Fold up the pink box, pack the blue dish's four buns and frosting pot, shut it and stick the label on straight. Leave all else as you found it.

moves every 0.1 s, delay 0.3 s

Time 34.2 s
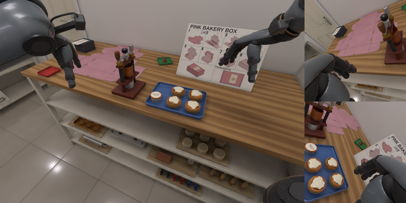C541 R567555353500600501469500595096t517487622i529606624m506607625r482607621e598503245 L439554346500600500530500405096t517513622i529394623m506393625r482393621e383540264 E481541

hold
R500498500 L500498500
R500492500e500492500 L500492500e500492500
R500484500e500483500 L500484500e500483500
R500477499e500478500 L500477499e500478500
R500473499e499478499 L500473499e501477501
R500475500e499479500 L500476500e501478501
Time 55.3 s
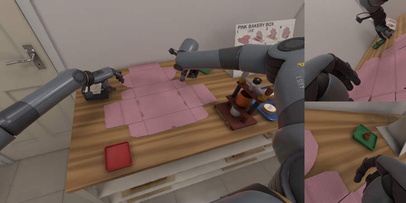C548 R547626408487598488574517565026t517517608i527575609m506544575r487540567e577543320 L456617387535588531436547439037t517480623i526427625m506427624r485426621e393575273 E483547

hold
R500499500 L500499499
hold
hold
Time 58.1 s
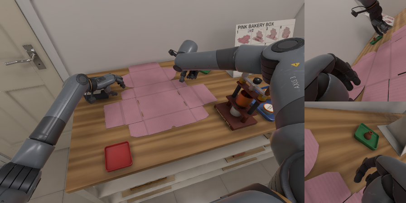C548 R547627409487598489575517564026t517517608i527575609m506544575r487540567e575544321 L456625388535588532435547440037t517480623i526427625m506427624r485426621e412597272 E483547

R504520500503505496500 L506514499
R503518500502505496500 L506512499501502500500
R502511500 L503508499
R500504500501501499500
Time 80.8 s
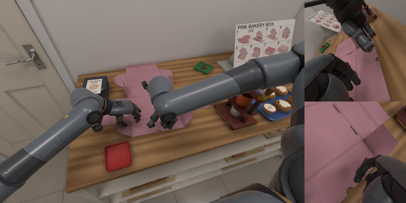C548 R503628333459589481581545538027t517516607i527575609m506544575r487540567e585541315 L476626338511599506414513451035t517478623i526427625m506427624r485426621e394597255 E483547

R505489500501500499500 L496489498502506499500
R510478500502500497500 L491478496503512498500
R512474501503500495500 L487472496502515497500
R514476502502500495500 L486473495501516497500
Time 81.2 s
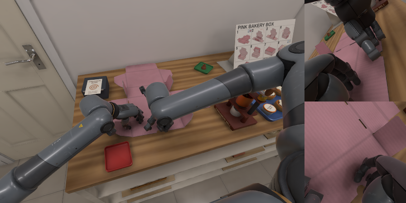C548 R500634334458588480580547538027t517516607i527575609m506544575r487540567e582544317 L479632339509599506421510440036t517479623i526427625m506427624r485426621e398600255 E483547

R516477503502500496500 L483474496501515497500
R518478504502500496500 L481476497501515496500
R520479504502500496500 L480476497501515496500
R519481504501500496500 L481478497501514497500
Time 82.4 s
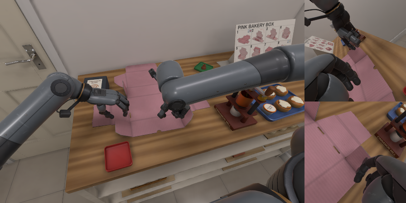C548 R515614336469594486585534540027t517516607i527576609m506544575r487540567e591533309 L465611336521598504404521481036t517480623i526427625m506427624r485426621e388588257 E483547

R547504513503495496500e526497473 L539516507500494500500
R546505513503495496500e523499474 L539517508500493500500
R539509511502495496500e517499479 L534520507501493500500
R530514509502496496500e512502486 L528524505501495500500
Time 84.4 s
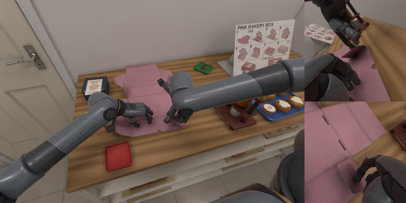C548 R520628339463590477577544547027t517516607i527576609m506543575r487540567e596537306 L488633341519598507407520468036t517479624i526427625m506427624r485426621e401598262 E483547

R498510500
R498506499 Lt501502501
hold
Ri500502502
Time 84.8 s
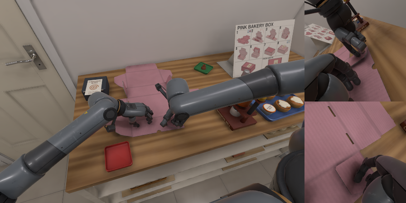C547 R517634339460589477576546546026t517516607i527575608m506543575r487540567e593541309 L488633341519598507407520468036t516479624i526427625m506427624r485426621e401598262 E483547

L497501500t502502500
R498504499i500503502 L488485499500499497500
R498503499 L475469497502499494500
R498502499 L461470494503500493500t499500500
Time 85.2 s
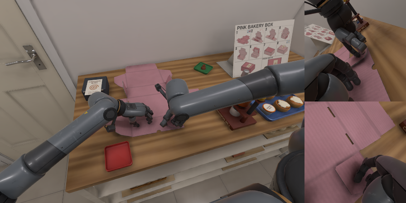C547 R517634339461589478576545546026t517516607i527574608m506543575r487540567e593541310 L488633341519598507407520468036t516479624i526427625m506427624r485426621e401598263 E483547

L451482491503500492500t499499500
Ri500503502 L449494490503501490500
L455504491503501490500
L473515496502501492500
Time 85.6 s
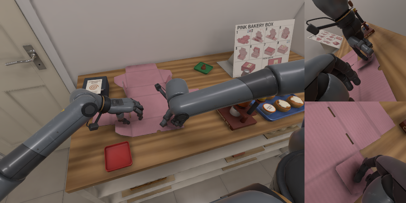C548 R516634339461589477576545546026t517516607i527575609m506543575r487540567e593541309 L479623340525596510409527468038t518481624i526427625m506427624r485426621e393596257 E483547

L495522500502501494500
L512515504500501498500
L521503506499500502500
Ri500502501 L523491507498500506500
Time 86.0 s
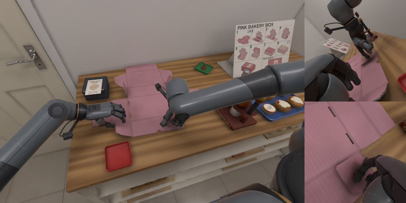C547 R517634339461589477576546546027t517516607i527576609m506543575r487540567e594541309 L462625337540591514414542471037t517480624i526427625m506427624r485426621e387596244 E483547

L523485506497501508500
L525485507496501509500t500499500
L528489508496500510500
L529495508497497509500
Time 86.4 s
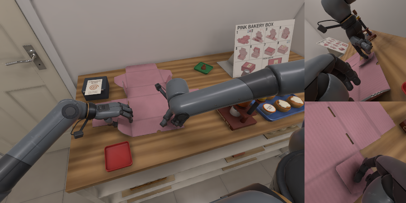C547 R517634339460589477576546546027t517516607i527576609m506543575r487540567e593541309 L470625338536593512412538471037t517480624i526427625m506427624r485426621e390598247 E483547

L528501509497493508500t500498499
L524506509497488507500
L520509509498484505500
L517513508498482504500
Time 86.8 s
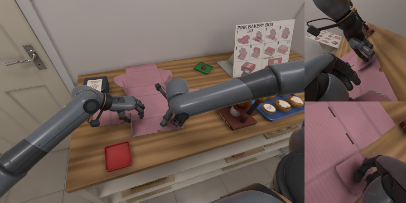C548 R517634339460589477576546546027t517516607i527576609m506543575r487540567e593541309 L481622341522597508409524467038t517481624i526427625m506427624r485426621e394594259 E483547

L515516508498481504500t500498500
L513520508498483503500
L510522506498486502500t500498500
L505515503498491502500t500498500
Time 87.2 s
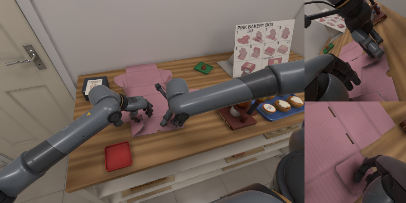C547 R517634339461589477576546546027t517516607i527576609m506543575r487540567e593541309 L489626344512599508417514445037t517480623i526427625m506427624r485426621e401597264 E483547

R499502500 L501504501500498501500
R504492501500499499500 L496493498501506499500
R509481502501499497500 L491482496502512497500t502498500
R512473503502500497500i500501500 L487474495503515496500
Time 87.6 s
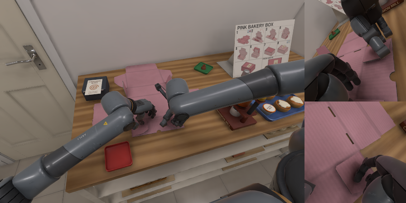C547 R517634339460589477576546546027t517516607i527576609m506543575r487540567e593541309 L493632346507599507428510432037t515480623i526427625m506427624r485426621e408601265 E483547

R514473502502500496500 L486473494503515496500
R517475505502500496500i500499499 L484474494502515497500t500501500
R519479507502500496500i500498499 L482476495501515497500
R520480509502499496500 L480478495501516497500
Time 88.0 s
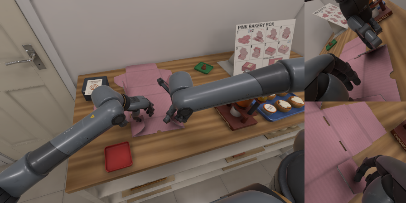C548 R521626339464591479578542547028t517516607i527578610m506543575r487540567e596537306 L489624344512599509417515446035t517478623i526427625m506427624r485426621e402597264 E483547

R518482507502499496500 L481480496501515497500
R511489504 L487486497500509498500
hold
hold
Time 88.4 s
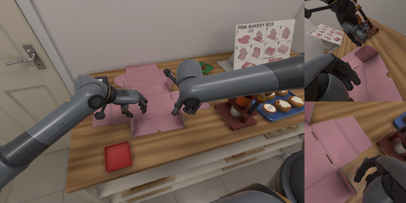C548 R529616342470593481580536549027t517516607i527576609m506543575r487540567e600533300 L482614342519598508408520466036t517479623i526427625m506427624r485426621e395591264 E483547

hold
R500500500
hold
R502500503 L497500500
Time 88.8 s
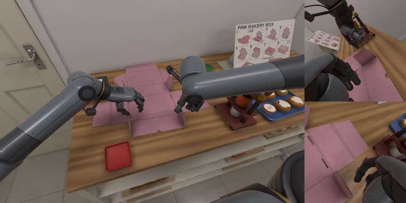C548 R531615343471594482580534549027t517516607i527576609m506543575r487540567e601532298 L479611341520598506407521471036t517479623i526427625m506427624r485426621e393588264 E483547

R510501521502500498500 L480501504501498498500
R518502539503501495500e493500508 L461503508502496495500
R521503548504501494500 L452504510503496493500
R522503550504500494500 L451504509503496493500
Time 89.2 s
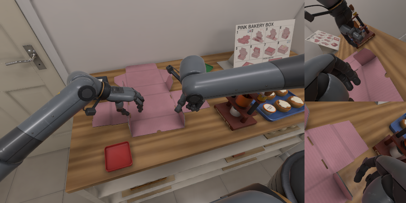C548 R532615345471594482580534550027t517516607i527576609m506543575r487540567e601532298 L478611342521598507407522471036t517479623i526427625m506427624r485426621e393588264 E483547

R525504548504500494500 L452504508503496493500
R527506546504501495500 L454505507503496493500
R530513543504501495500 L457510505502496494500
R532519539504501495500e492509510 L460515504502496495500
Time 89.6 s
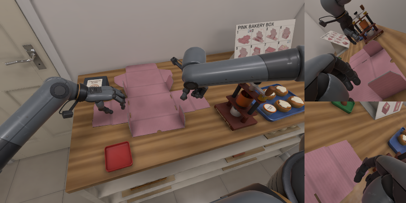C548 R542616365479597487583525550027t517516607i527576609m506543575r487540567e599533302 L459613346530595512412532466036t517479623i526427625m506427624r485426621e388589255 E483547

R534523536504502495500e492509509 L462518502502497495500
R534525532503502496500 L465520500502498495500
R529528525503501497500 L473524500502498496500
R521529518503501498500 L482526501502498498500
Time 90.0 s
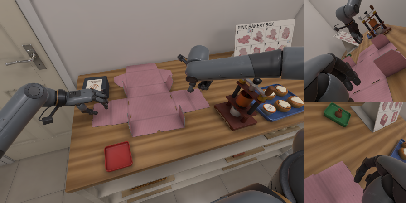C548 R555622383486599491585516550027t517516607i527576609m506543575r487540567e595536306 L441617349537591518417541462036t517479623i526427625m506427624r485426621e385592247 E483547

R511529510 L491527500501499499500
R502526503 L499525500
R496516499 L504515501
R494506498 L507505501
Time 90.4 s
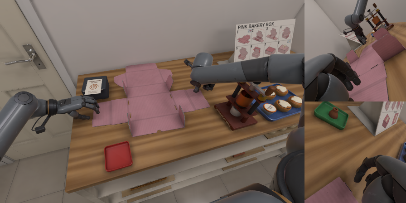C548 R567633392490599495587511549027t517516607i527576609m506543575r487540567e592542310 L430627349542588521421547461036t517479623i526427625m506427624r485426621e386595244 E483547

R492502497 L508503501t500502501
R493502498 L508503502t500503501
R494502499499500500500
hold
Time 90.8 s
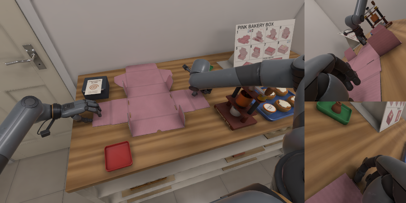C547 R566639393490599496587511549027t517516607i527576609m506543575r487540567e590546312 L431632350542588521421547461034t517478623i526427625m506427624r485426621e388597245 E483547

R496502501i500496500 L504504501
R497501501i499495500 L504503501t501500500
R497500501 L503501501t502499500
R496499500i499494499 L503500501
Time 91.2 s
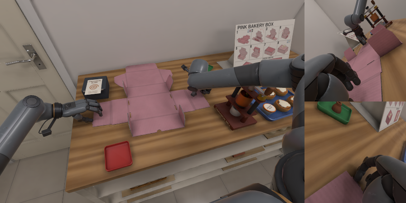C547 R564638392491600496587510548028t517516607i527579609m506543575r487540567e589546313 L433631350541589521420546461037t516481624i526427625m506427624r485426621e388597245 E483547

R496497500 L503499501
R496495500i499493499 L502497500t502496500
R496494500 L502495500t502495500
R497494499i499493498 L502494500t502493500
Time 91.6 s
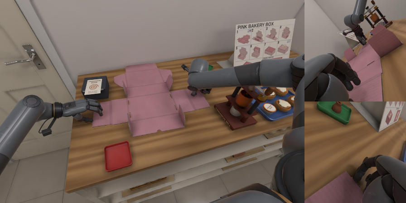C548 R564638392491599495587510548028t517516607i527579610m506543575r487540567e589545312 L433631350541589521420546461040t516483624i526427625m506427624r485426621e388597245 E483547

R496493499 L503492501t502491499
R496492499 L504491501t502489499
R496492499 L504491501t502488499
R495493499i499493498 L504492500t502487499
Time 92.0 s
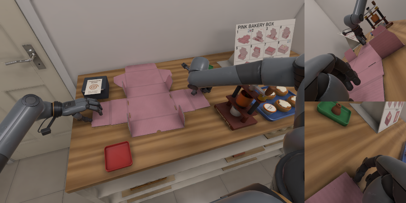C548 R564636392491599495587510548027t517516607i527577610m506543575r487540567e590545312 L433629350541589521420546461043t517486624i526427625m506427624r485426621e388597245 E483547

L504494500t502485498
R496499499 Lt502485498e499497501
Ri499493497 Lt502484498
Lt502484497
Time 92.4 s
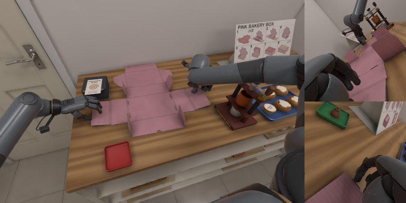C548 R564633392491599495587510548027t517516607i527577610m506543575r487540567e591543311 L433626350541589521420546461042t517486624i526427625m506427624r485426621e388596245 E483547

R496501499 Lt502483497
Ri499492498 Lt502483497
Lt502484497
L505500500t502484497
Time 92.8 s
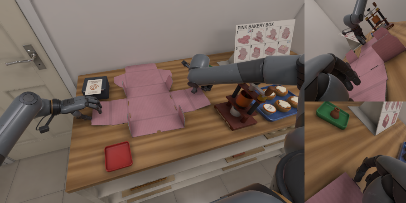C548 R564633392491599495587510548027t517516607i527577609m506543575r487540567e590543312 L433626350541589521420546461040t517483624i526427625m506427624r485426621e387595245 E483547

R496501500500498500500 L507500497500499499500t503484497
R496500501500496500500 L509499492500498499500t503484497
R496500501499496501500i499491498 L510499489500497498500t503484497
R496500500499496501500 L511499489501497498500t504484497
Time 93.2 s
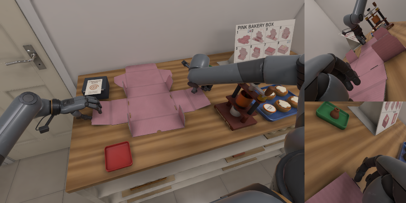C548 R564633392491599495587510548027t517516607i527577609m506543575r487540567e591543312 L433626350541589521420546461038t516481623i526427625m506427624r485426621e387595245 E483547

R495501500500496501500 L511500489501497499500
R495501500500496501500 L511499490500498499500
R495499499500496501500i499490497 L511497491500498498500t504485498
R493496499 L511494493500498498500
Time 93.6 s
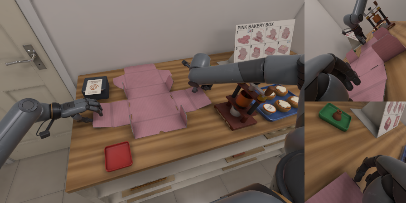C548 R564632393492600495585510551027t517516607i527577609m506543575r487540567e591543311 L435626345540589523422546457036t516480623i526427625m506427624r485426621e386596239 E483547

R491492498500497500500 L511490497
R489489497i499489497 L512487501500500499500
R487488496500498499500i499489498e497491501 L514486504499500501500t505485497
R485488495500499499500e497491501 L516486504498500502500
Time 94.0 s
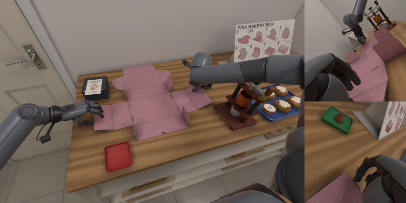C548 R564631394491600495584510554027t517516607i527577609m506543575r487540567e591543311 L438624342539589524423546455036t516480624i526427625m506427624r485426621e384596234 E483547

R483489494500499499500 L518487505497500503500
R487488496501500498500i500497499 L515488506497500505500t499504501
R486488496501499498500i500501500 L514489505497500505500t497512502
R486490496501499498500i500502500 L513490504497500504500t497512502
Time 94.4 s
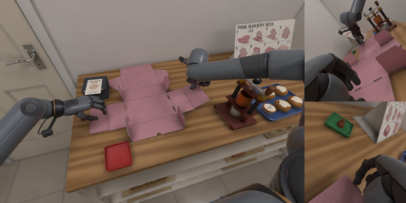C548 R559625392493600496583508555023t517516607i526568607m506543575r487540567e591540311 L443619343536591522422542454024t520468621i526427625m506427624r485426621e383594237 E483547

R489494498i500502501 L508494502t498507501
R496498500i500502501 L499499500
R510500504496500506500i500502501 L483505496503500497500
R522500508493501511500 L468510494505500493500
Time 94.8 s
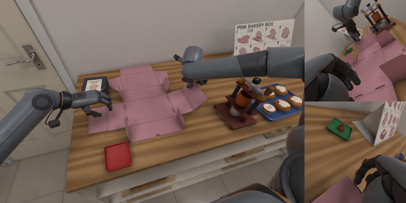C548 R554621391496600498583504555024t517516607i526571608m506543575r487540567e590538311 L448614345530594517419534452034t518477623i526427625m506427624r485426621e383591243 E483547

R525497506492502513500i500501500 L464519497504502492500t500501500
R520495503492503512500i500501500 L469524503503503494500
R511496502495502508500i500502500 L482517504502502497500
L494506502
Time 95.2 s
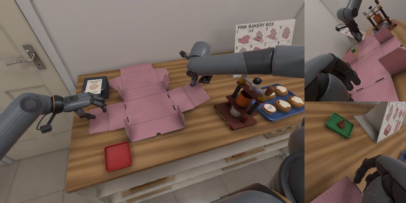C548 R560621392486599491583517554026t517516607i526574609m506543575r487540567e592538310 L440617343535591521421541454036t517479624i526427625m506427624r485426621e382592239 E483547

L499500500
hold
hold
R500500500
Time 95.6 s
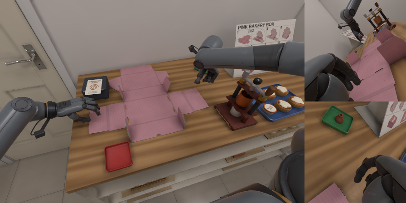C548 R563620392476596486582528550026t517516607i527575609m506543575r487540567e594537307 L433623344540589522422546457036t517480624i526427625m506427624r485426621e384595237 E483547

L501500501
L501500501
hold
hold
